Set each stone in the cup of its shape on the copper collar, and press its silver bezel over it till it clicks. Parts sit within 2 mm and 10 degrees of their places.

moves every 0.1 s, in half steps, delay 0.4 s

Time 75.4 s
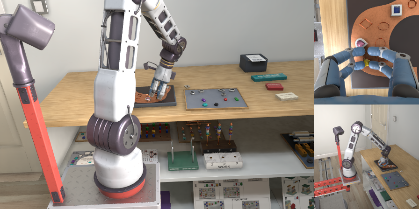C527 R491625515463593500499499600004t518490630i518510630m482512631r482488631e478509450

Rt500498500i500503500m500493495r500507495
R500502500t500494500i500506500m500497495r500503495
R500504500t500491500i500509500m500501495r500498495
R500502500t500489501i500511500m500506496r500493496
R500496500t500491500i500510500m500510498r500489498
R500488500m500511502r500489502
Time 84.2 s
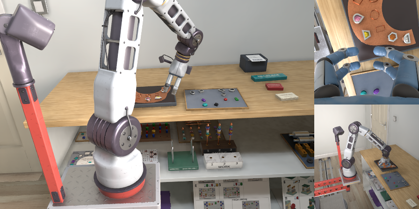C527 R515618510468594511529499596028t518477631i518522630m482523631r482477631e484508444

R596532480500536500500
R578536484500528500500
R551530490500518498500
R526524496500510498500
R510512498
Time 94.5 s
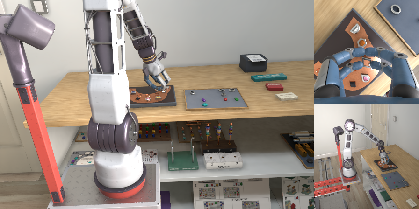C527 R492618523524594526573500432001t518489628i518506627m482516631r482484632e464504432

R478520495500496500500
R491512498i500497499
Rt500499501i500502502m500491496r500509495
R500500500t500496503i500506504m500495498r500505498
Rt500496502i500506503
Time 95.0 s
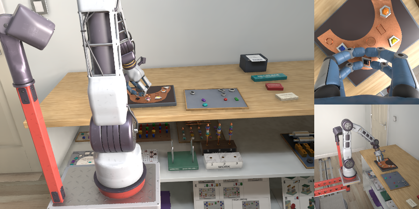C527 R475622519521594527579500439000t518491627i518504626m482516631r482484632e462503428

Rt500499500i500501500m500492496r500508496
Rt500504497i500494496m500487493r500513493
R500504500499500502500t500505497i500492495m500486492r500514492
R500508500497500505500
R500510502497500505500i500497499
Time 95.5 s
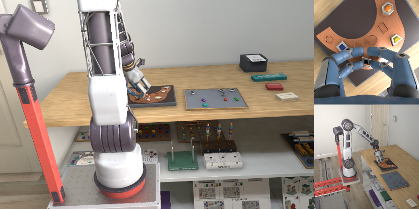C527 R475623519521594527580500440005t518488629i518509629m482516631r482484632e462503429

R500512502t500499501i500502501m500491495r500510495
R500514500t500496502i500506503m500495497r500505497
R500514500t500496502i500506503m500495498
R500516500t500499500i500501501m500491496r500508496
R501522498t500504498i500494497m500487494r500513494
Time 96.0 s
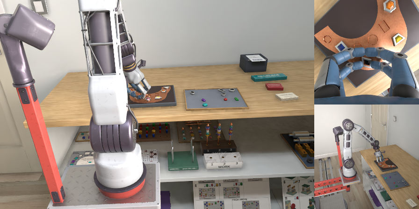C527 R475625519518595526580501440000t518491627i518504626m482516631r482484632e462504431

R501522498t500506497i500492495m500485494r500514494
Rt500504498i500494496
R500506498i500497498
R500492498t500498501i500502501m500490498r500509498
R501492498t500495503i500506504m500494500r500504500
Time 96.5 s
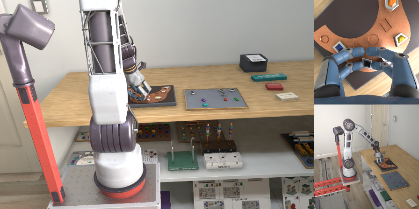C527 R475627519518595526580501440000t518491627i518504626m482518628r482484629e462504433

R500494500t500496502i500506503
R500496500t500500499i500501500m500491496r500508496
Rt500505497i500493496m500487493r500513493
Ri500492495m500485492r500514492
R500500500t500499500i500499499m500490494r500509494
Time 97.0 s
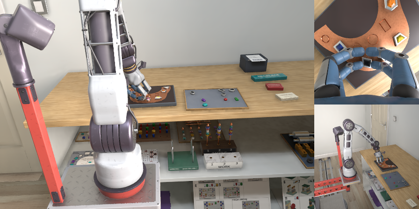C527 R475626519518595526580501440003t518488629i518507628m482516631r482484632e462504432

Rt500490502i500513503m500501497r500499497
R500492500t500484505i500521505m500509499r500491499
R502482500500498500500t500486503i500520504m500511500r500489500
R508480498500484500500
R518484496500466498500
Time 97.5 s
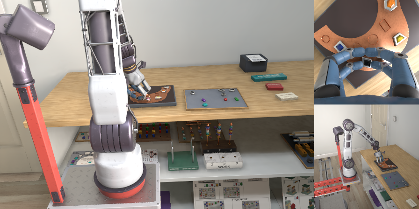C527 R475626519518595526580501440000t518489628i518505626m482516631r482484631e462504432

R523490495501456498500
R525496494502450500500
R527500492502448500500
R525500492501450498500
R523500493501454498500
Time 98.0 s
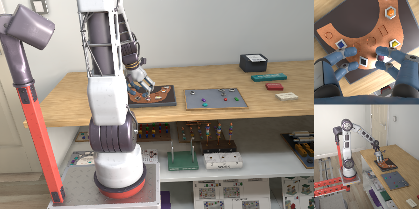C527 R478622518513595530591500458037t518473631i518527631m482527631r482473631e462503426

R515508494502470500500
R507514496500486500500
R502512500500494498500
R500504500
hold
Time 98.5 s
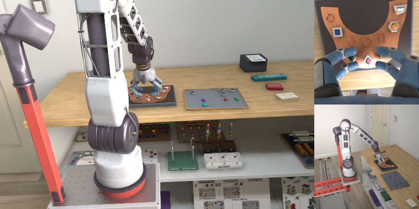C527 R484622516500594534600500498038t518473631i518527631m482527631r482473631e463503425

hold
hold
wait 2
R498500500
hold
hold
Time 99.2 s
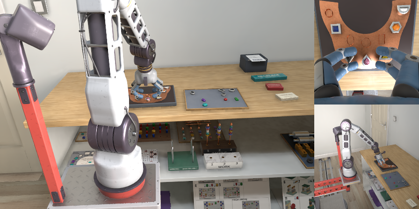C527 R484624516500594534600500500038t518473631i518527631m482527631r482473631e463503426

hold
R500510500500502500500t500507500i500496500m500496500r500504500
R502518500500504502500t500510500i500493500m500493500r500507500
Rt500512500i500490500m500490500r500510500
R500502500t500508500i500489500m500489500r500511500
Rt500496499i500498499m500498499r500502499
Rt500497498i500496497m500495497r500504497
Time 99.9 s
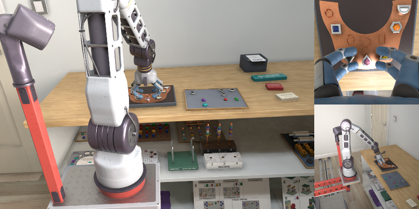C527 R483624516501594534600500500035t518475631i518526631m482527631r482473631e463503426

Rr500504497
Rt500502499i500496499m500494498r500505498
Rt500502499i500497499m500494497r500506497
R500496500t500503499i500497499m500493497r500507497
R500484500i500497499m500492497r500508497
